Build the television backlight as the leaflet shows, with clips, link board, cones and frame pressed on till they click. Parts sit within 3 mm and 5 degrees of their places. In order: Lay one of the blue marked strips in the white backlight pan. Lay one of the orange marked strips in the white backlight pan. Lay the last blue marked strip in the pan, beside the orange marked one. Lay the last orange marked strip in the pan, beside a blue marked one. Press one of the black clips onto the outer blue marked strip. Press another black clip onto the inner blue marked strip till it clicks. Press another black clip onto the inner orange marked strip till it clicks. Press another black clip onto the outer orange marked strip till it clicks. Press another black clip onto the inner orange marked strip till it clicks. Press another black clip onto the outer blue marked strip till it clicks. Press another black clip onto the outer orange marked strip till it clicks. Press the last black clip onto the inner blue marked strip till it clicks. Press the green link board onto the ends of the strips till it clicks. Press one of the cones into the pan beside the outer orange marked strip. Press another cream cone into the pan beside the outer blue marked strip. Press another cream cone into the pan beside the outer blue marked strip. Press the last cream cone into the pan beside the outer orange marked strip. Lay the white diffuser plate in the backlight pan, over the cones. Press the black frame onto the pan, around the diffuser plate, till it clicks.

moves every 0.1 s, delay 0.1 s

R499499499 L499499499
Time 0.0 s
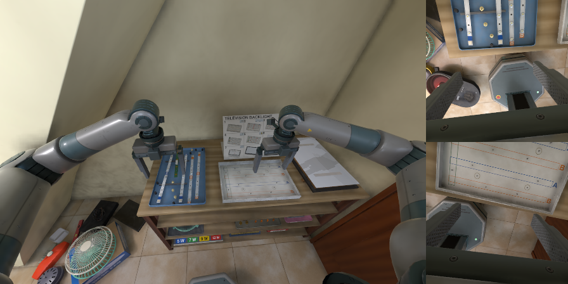C541 R564628352500600500599500513128e638570311 L453616338500600500599500513128e378576311

L499500499
R499498499 L499502499
Re498504502 L500505498e500507500
Re498506503 L500508498e500510500
Re498509503 L500512499e501514501
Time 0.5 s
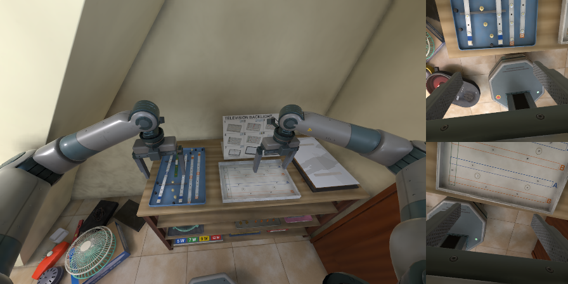C541 R564627353500600500599500513128e638570311 L453617338500600500599500513128e378577311

Re498510504 L499514499e500516501
Re498511504 L499517499e500519500
Re498513504 L499519499e500521500
Re497513505 L499521499e500522500
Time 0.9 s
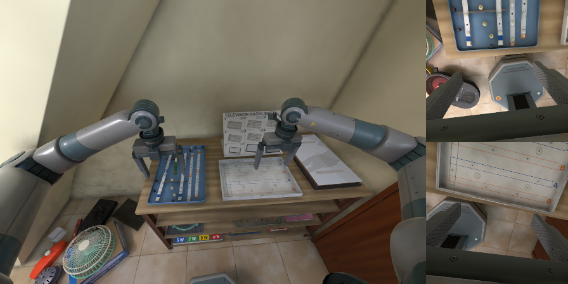C541 R564621353500600500599500513128e638567312 L453617338500600500599500513128e378576311

Re497515505 L499523499e500525500
Re497515505 L499524499e500525500
Re497515505 L500525499e500526500
Re496515505 L500526498e500526500
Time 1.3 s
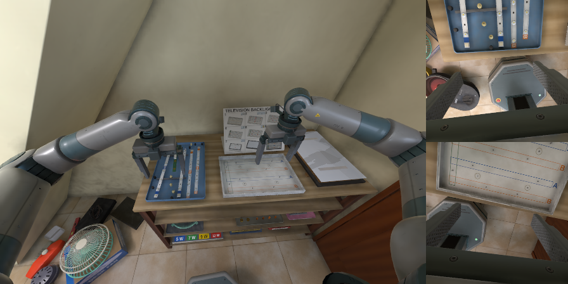C541 R564612353500600500599500513128e637564313 L453617338500600500599500513128e378576311

Re496515506 L500526498e500527500
Re496515506 L499525498e500527500
Re496516506 L499524499e500527500
Re496515506 L499523499e500525500
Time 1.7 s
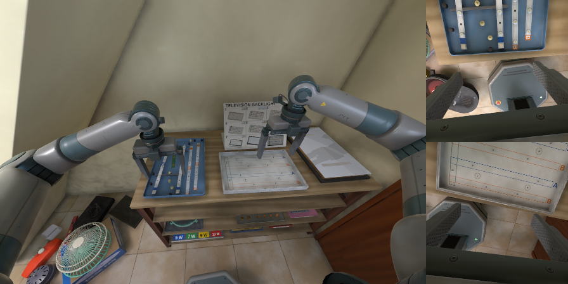C541 R564603353500600500599500513128e636559315 L453617338500600500599500513128e377576311

Re495514505 L500521499e501523501
Re496513505 L500519499e501521501
R499499498e496511505 L500516499e500518500
Re496509504 L499513499e500515500
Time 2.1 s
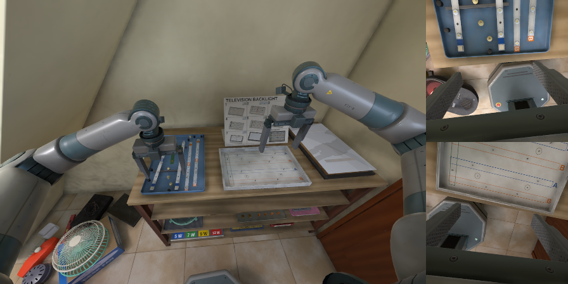C541 R564595353500600500599500513128e635556316 L453616338500600500599500513128e378576311

R499500498 L499510499e500512500
L499507499
L500504499
hold
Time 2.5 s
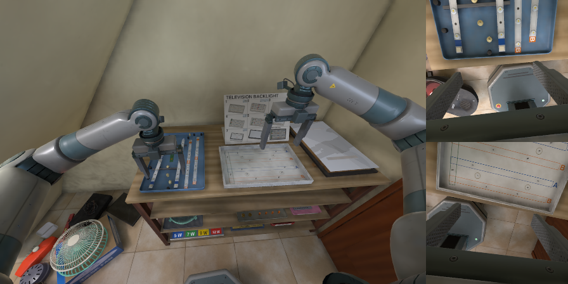C541 R564592352500600500599500513128e635555317 L453616338500600500599500513128e378576311

hold
hold
hold
B502496497
B508486491
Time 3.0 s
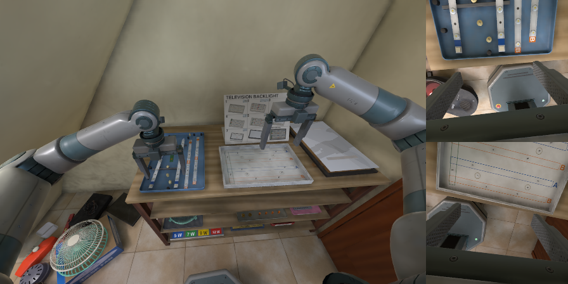C541 R564592353500600500599500513128e635555317 L453617338500600500599500513128e378576311

B515473484
B521461477
B526453472
B528448468
